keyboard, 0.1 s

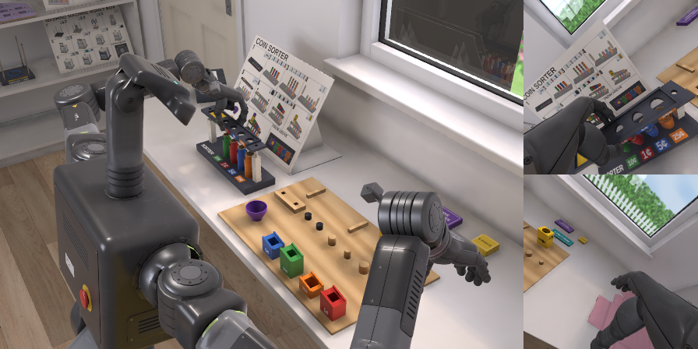R 269 711 740, 0 100 0, 85 0 53, 96, tips 15 -12 123, 21 106 124, 4 106 125, -13 107 122, -28 104 102. L -112 841 1546, 0 100 0, -85 0 -53, 40, tips 16 -19 124, 24 -73 125, 6 -73 125, -11 -43 56, -22 -42 51. Base. Camera 985, -2 55 84, 100 3 0

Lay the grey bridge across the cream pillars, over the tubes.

L> x14
